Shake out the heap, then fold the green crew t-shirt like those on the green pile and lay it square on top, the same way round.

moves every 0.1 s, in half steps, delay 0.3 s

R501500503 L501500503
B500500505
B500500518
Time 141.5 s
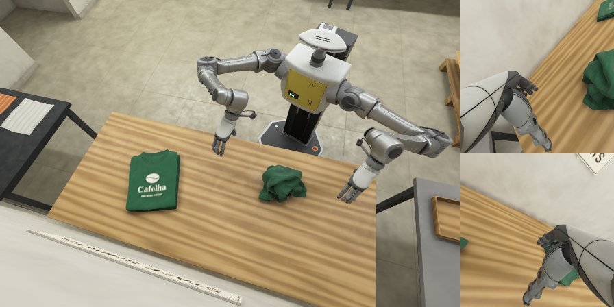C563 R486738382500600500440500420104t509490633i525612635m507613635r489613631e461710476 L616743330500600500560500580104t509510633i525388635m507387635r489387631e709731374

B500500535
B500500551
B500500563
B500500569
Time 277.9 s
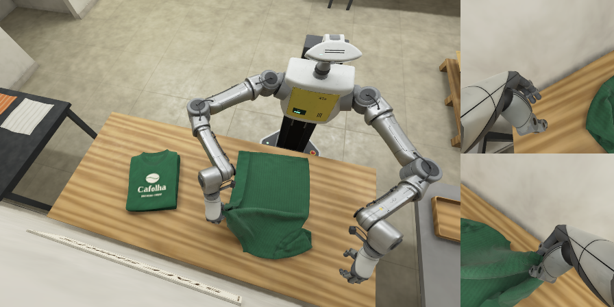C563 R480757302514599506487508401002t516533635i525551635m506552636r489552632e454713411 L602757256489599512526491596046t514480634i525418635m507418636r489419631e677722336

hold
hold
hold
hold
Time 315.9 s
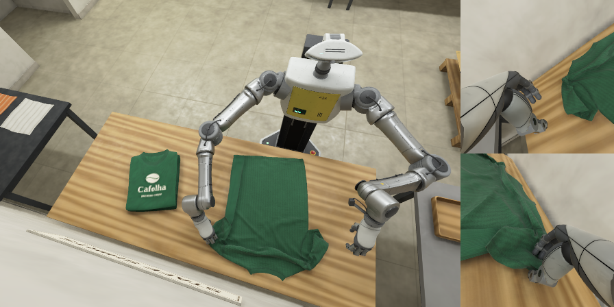C563 R462803292500600500545500411031t515527634i525575635m506574635r489571632e465739398 L613757279502600509526491596045t514480634i525419635m506418635r488418631e693729342

Rt501503500i500496500m500496501r500494499
Rt501504500i500496500m500497501r500494499
Ri500496500m500496500r500494500
Rt501504500i500495500m500495500r500495500
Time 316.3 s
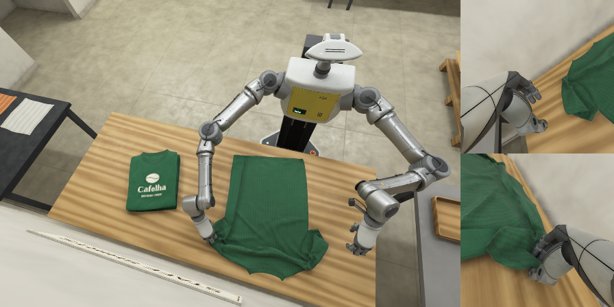C563 R462803292500600500545500411023t515530634i525571635m506569635r489564632e466739398 L613757279502600509526491596045t514480634i525419635m506418635r488418631e693729342

Rt501504500i500495500m500495500r500495500
Ri500495500m500496500r500494500
Rt501504500i500495500m500495500r500495500
Rt501504500i500495500r500496500
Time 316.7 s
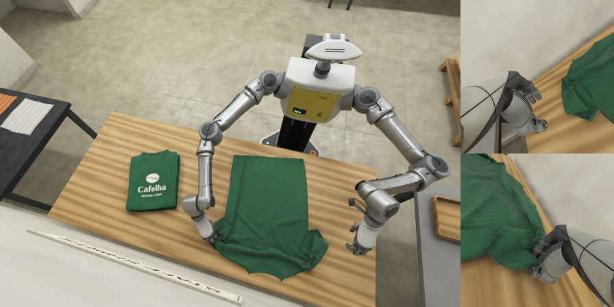C563 R462803292500600500545500411013t516535634i525565635m506564635r489557632e466739398 L613757279502600509526491596045t514480634i525419635m506418635r488418631e693729342

Rt501504500i500495500m500496500
Rt501504500i500494500m500495500
Rt501505500i499494500m500495500
Rt501506500i499493499m500494500
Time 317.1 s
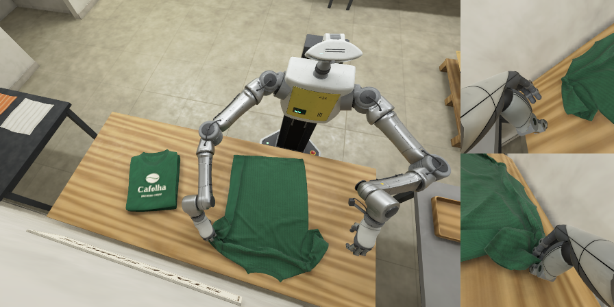C563 R462803292500600500545500411005t516538634i525560636m506560635r489552632e466739398 L613757279502600509526491596045t514480634i525419635m506418635r488418631e693729342

Ri499493498m500494499
Rt501512496i499492497m500496498
Rt504529488i496484493m499491495
Rt506544478i493476488m499487492
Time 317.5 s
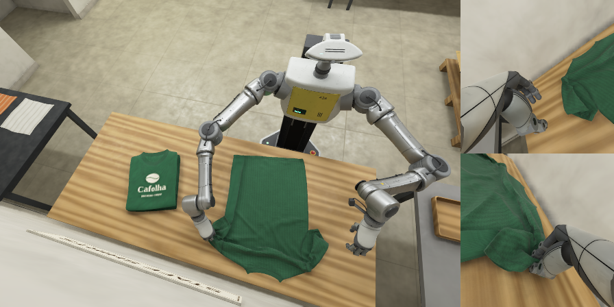C563 R462803292500600500545500411002t516537636i526555636m507556636r489552632e466739398 L613757279502600509526491596045t514480634i525419635m506418635r488418631e693729342

Rt507547475i492474487m499485492
Rt507547475
Rt507546475
Rt507546475
Rt507546475
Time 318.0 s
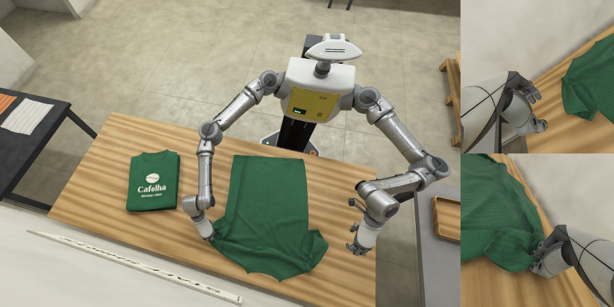C563 R462803292500600500545500411000t517540635i526554636m504554635r489552632e466739398 L613757279502600509526491596045t514480634i525419635m506418635r488418631e693729342

Rt507546475
Rt507545475
Rt507545475
Rt507545475
Rt507545475
Rt507545475
Rt506545475
Rt506545475
Rt506545475
Rt506545475
Rt506545475
R499502502t506545475
R497492501496500499500t506545475
R493480502493502495500t506545475
R491472501493504495500t506545475
R491468501493504497500t506545475
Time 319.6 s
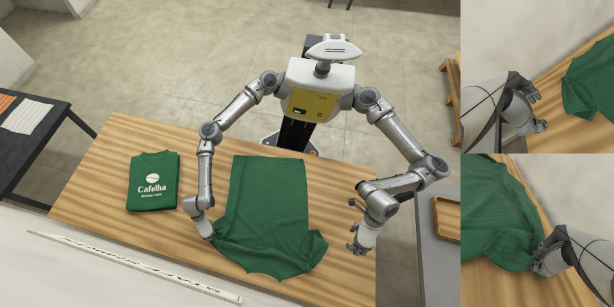C563 R461803292500600499545499411000t517540635i526554636m503553635r489550631e465739398 L613757279502600509526491596045t514480634i525419635m506418635r488418631e693729342

R494468500493502497500t506545475
R492472499491504496500t506545475
R480482497489506496500t506545475e492494510
R471494497487508495500t506545475
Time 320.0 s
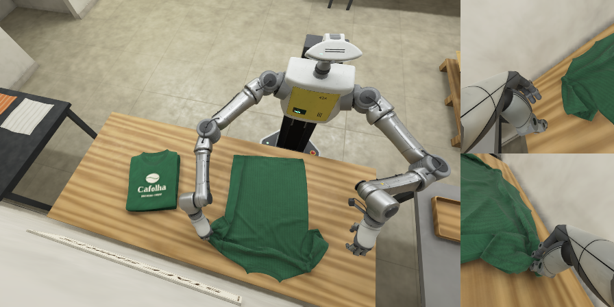C563 R460797291503600494543493410000t517540635i526554636m503553634r489550631e463737401 L613757279502600509526491596045t514480634i525419635m506418635r488418631e693729342

R465500495485510494500t506545475
R465502495483510494500t506545475
R466502493483510494500t506545475
R466500493485510494500t506545475
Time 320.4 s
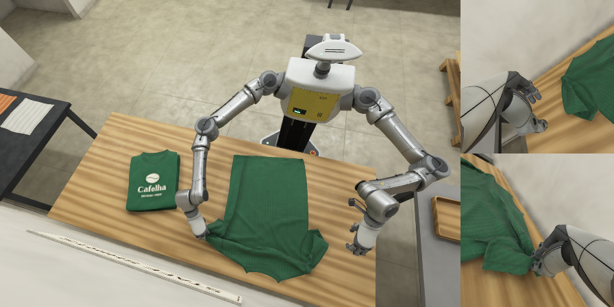C563 R455794290506599485538484409000t517541635i526555636m503553635r489550631e461737403 L613757279502600509526491596045t514480634i525419635m506418635r488418631e693729342

R466502493484510496500t506545475
R466500493482510495500t506544475
R465502495482510495500t506544475
R469502497485510494500t506544475
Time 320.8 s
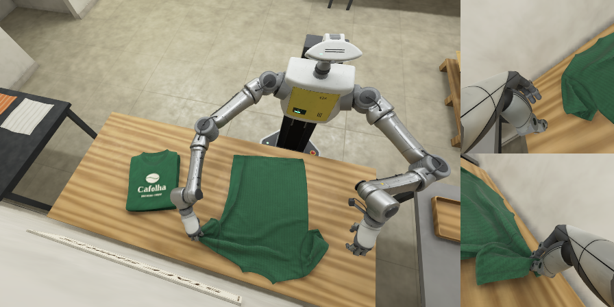C563 R448794287508596474530473409000t517541635i526555636m503553635r489550631e460741405 L613757279502600509526491596045t514480634i525419635m506418635r488418631e693729342

R482502497t506544475
R494500500496502499500t506544475
Rt506544475
Rt506544475
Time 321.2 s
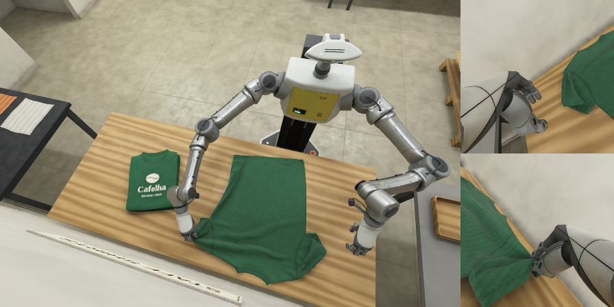C563 R441795286510593464524463410000t517541635i526555636m503553635r489550631e460744406 L613757279502600509526491596045t514480634i525419635m506418635r488418631e693729342

Rt506544475
Rt506544475
Rt506544475
Rt506544475
Rt506544475
Rt506544475
R502498501t506544475
R504482500503498503500t506544475
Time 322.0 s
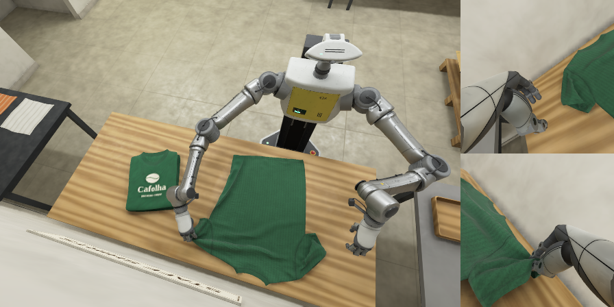C563 R441795286510593464524462410000t517541635i526555636m503553635r489550631e460744406 L613757279502600509526491596045t514480634i525419635m506418635r488418631e693729342

R509464499507496505500t506544475
R515454499509494504500t506544475
R520454499509494504500t506544475
R527458497509494504500t506544475e502462490
R533458498509494505500t506544475
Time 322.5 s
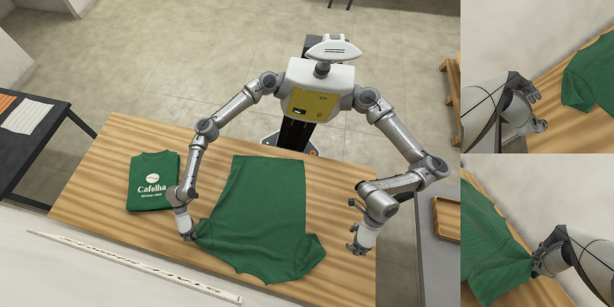C563 R443789285509594468527466410000t517541635i526555636m503553635r489550631e460740405 L613757279502600509526491596045t514480634i525419635m506418635r488418631e693729342

R539460498509494505500t506544475
R546464496509494504500t506544475
R552466494509494504500t506544475
R558470494509494504500t506544475
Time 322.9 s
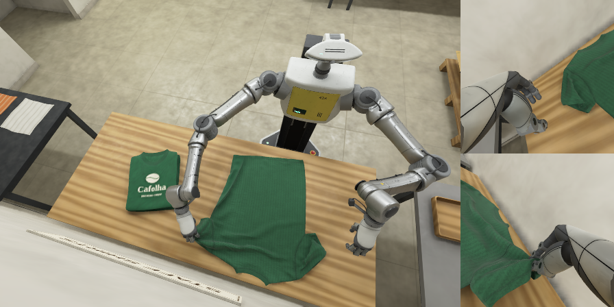C563 R449781285507596474531473409000t517541635i526555636m503553634r489550631e460733404 L613757279502600509526491596045t514480634i525419635m506418635r488418631e693729342

R560474493509494504500t506544475
R565478493509494504500t506544475
R567482493509494504500t506544475
R571486493509492505500t506544475e517480479
